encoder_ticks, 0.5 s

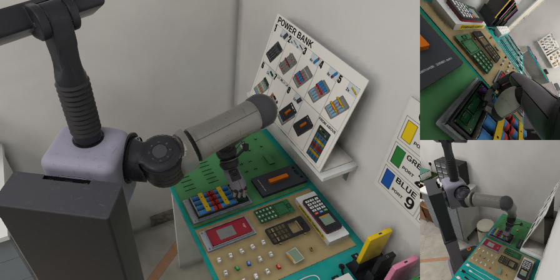R joints 108 51 21 105 97 71 9, 311 -332 25, 1 0 -100, -84 -54 0, 0, tips 15 34 90, 16 41 90, 6 38 53, -8 35 48. Torso joints 842. Base. Camera -538 -363 1052, 73 11 -67, 15 -99 0
3275,2632,2291,3241,3154,2855,2154,0,15,34,90,16,41,90,6,38,53,-8,35,48,842,0,0,2048

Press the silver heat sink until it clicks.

3313,2634,2290,3260,3162,2883,2145,11,14,22,91,14,56,91,6,37,62,-8,34,54,842,0,0,2048
